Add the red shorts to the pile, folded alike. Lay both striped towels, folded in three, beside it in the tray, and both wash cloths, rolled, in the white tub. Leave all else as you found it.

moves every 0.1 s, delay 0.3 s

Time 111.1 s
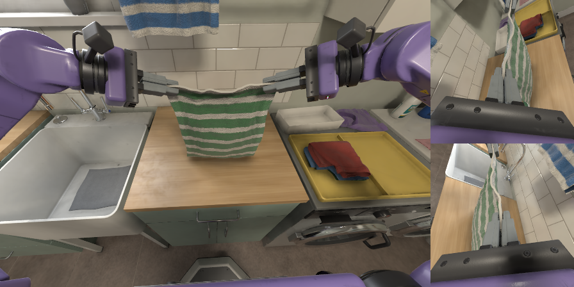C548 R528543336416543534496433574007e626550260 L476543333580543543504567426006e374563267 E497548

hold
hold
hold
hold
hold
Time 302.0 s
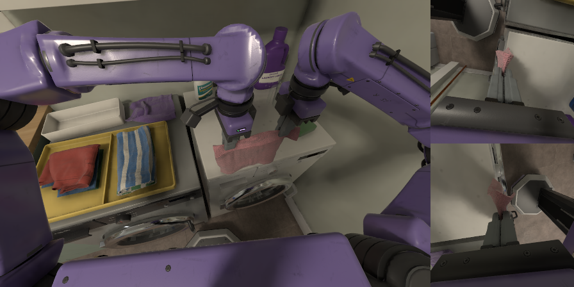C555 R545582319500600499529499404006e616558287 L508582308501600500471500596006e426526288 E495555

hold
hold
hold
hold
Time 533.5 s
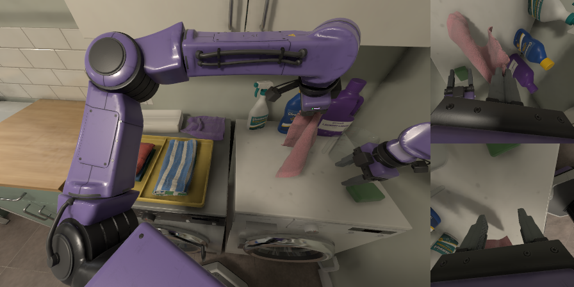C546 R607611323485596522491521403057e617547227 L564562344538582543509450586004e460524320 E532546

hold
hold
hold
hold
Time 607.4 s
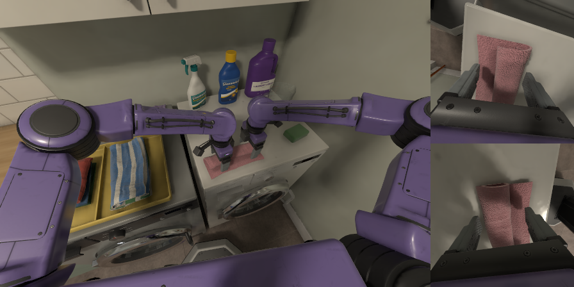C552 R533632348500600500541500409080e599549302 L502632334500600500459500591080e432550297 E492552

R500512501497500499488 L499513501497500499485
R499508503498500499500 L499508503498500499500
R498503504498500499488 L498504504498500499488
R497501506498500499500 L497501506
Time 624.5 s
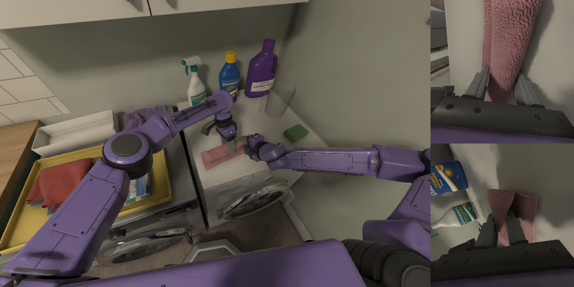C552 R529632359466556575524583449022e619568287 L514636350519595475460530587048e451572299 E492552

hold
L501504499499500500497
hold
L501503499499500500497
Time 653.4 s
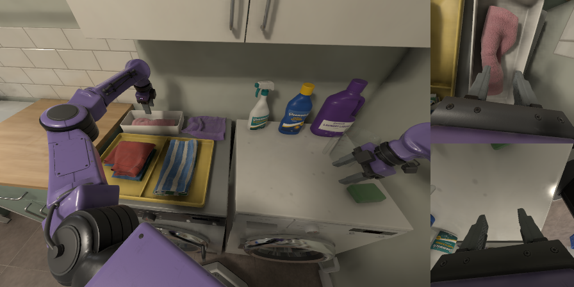C546 R608615327464592517490514401056e616553235 L414610420486597521501479598043e409560325 E532546

hold
L494501501501500499500
L488503503503500498497
L479504505506501497500
L473506507508501496497
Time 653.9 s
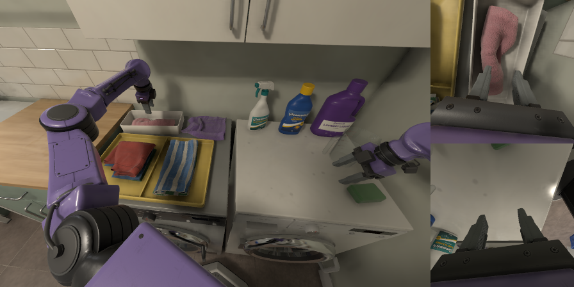C546 R608615327464592517490514401056e616553235 L414611420486597521502479598040e408560325 E532546

L469506508509502496500
L468507508510502496497
L468507508510502495500
L468507508510502495497
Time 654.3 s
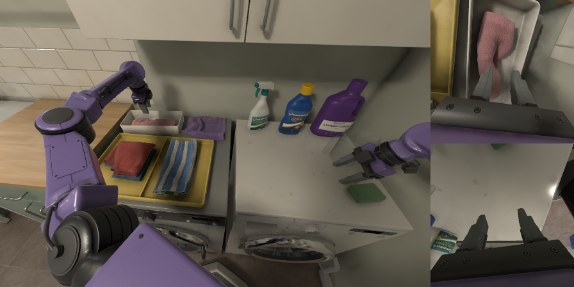C546 R608615327464592517490514401056e616553235 L406612422490595528502472596034e404562323 E532546

L467506508510501495500
L468506508510501496497
L472506507508501496500
L478504506506501497497
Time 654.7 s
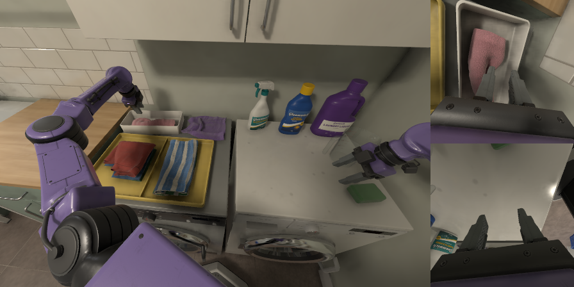C546 R608615327464592517490514401056e616553235 L397615424496592538502462593028e400566319 E532546

L487503504504501498500
hold
hold
hold
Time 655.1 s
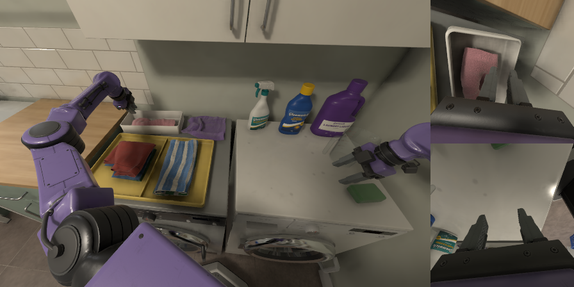C546 R609615327464592517490514401056e616553235 L388617427500589546501454589022e398567318 E532546

hold
L502502502499499501497
L505506505498499503500
L509511509496498505497
L512515511495497506500
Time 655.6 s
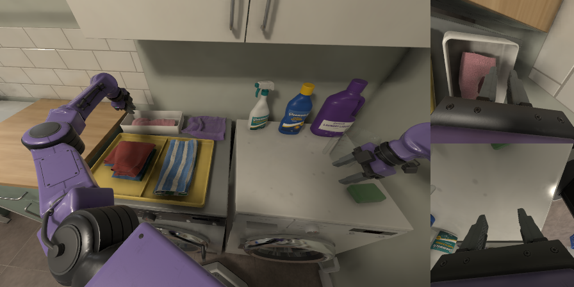C546 R608615327464592517490514401056e616553235 L387617427501588547501453588022e398568318 E532546

L512516512495497507497
L511516511494497507500
L508516508494497507497
L507516506494497507500
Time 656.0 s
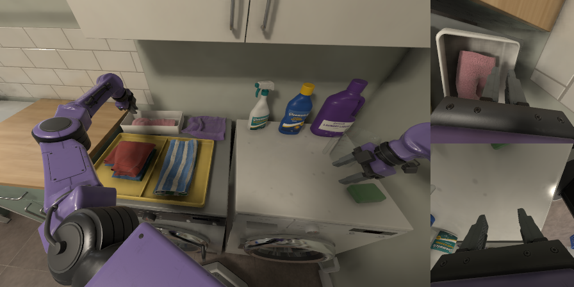C546 R608615327464592517490514401056e616553235 L390621430494590542502458591013e405566324 E532546

L505517504496498505497
L504517503498499503500
L502518502499499502497
L502518502
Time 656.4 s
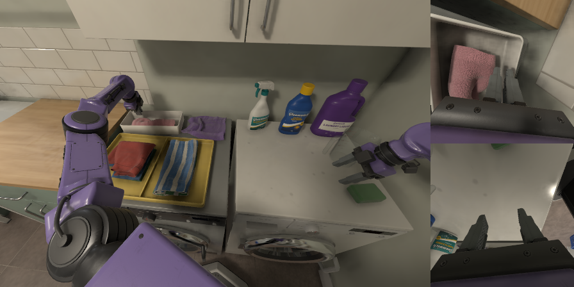C546 R608615327464592517490514401056e616553235 L392626433487592536502463593004e415568331 E532546

L502518502
L502517501
L501515501499500501500
L500512500
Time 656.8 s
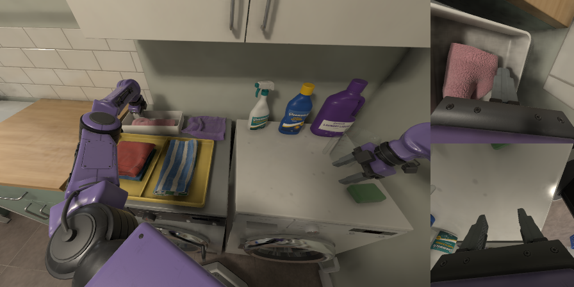C546 R608615327464592517490514401056e616553235 L393632433484592535501465594000e419571333 E532546

L500508500
L501505499499500500500
L500503497497500500500
L500502494496500500500
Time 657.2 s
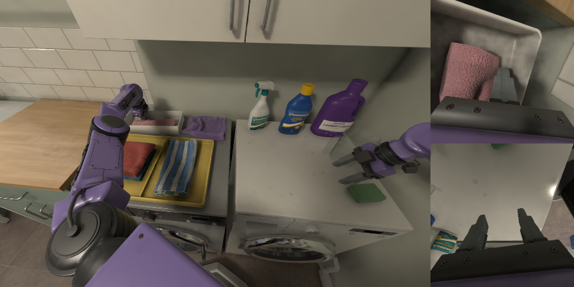C546 R608615327464592517490514401056e616553235 L393637434483593534502466594000e422575334 E532546

L500502491495500500500
L500502488495500500500
L499502485495500500500
L499502484495500501500
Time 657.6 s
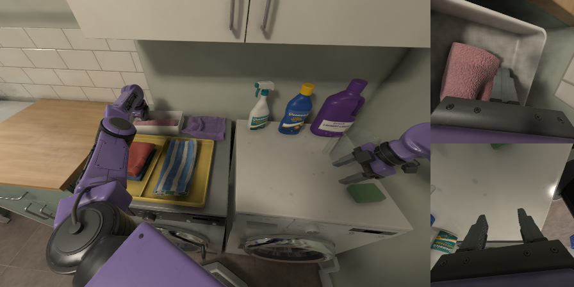C546 R608616327464592517490514401056e615553235 L393637432483594531501469595000e424576335 E532546

L499502485495500501500
L500502487495500501500
L499502488495500500500
L499502488495500500500
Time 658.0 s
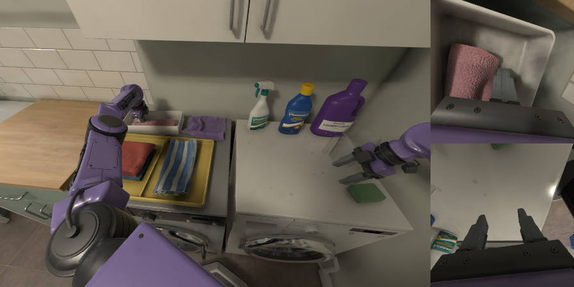C546 R608615327464592517490514401056e616553236 L394638428483595526502474596000e418572332 E532546

L499502488494500500500
L499502488494500501500
L499502489494500501500
L499502489495500501500
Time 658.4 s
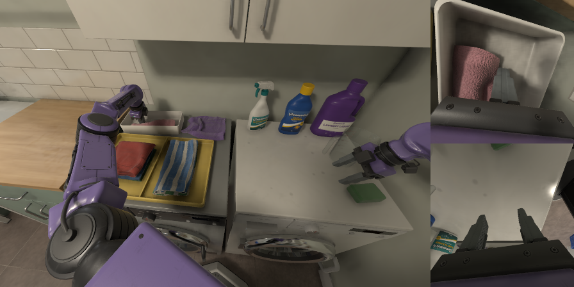C546 R608615327464592517490514401056e615553236 L393638425483596522502478598000e415570331 E532546

L499502489495500501500
L499502489495500501500
L499502491495500501500
L500502493
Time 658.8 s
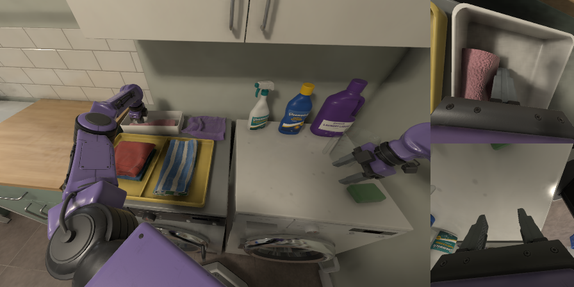C546 R608615327464592517490514401056e615553235 L393638421482597516502484599000e414569330 E532546

hold
hold
L499502499499500500500
L499502499
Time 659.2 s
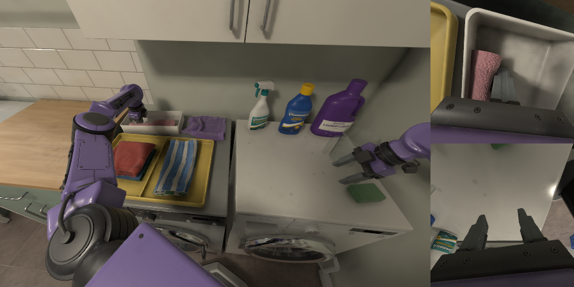C546 R608615327464592517490514401056e615553235 L393638419481597512502488599000e414569330 E532546

hold
hold
L500501503501500500500
L500500507502500499500
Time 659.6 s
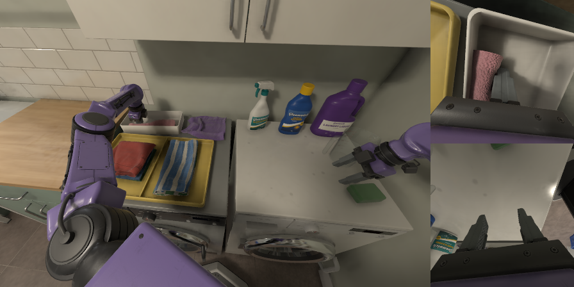C546 R608615327464592517490514401056e615553236 L393638418481598511502489599000e414569330 E532546

L501498512504500498500
L502496515506500497500
L504493516507500497500
L506491515507500497500
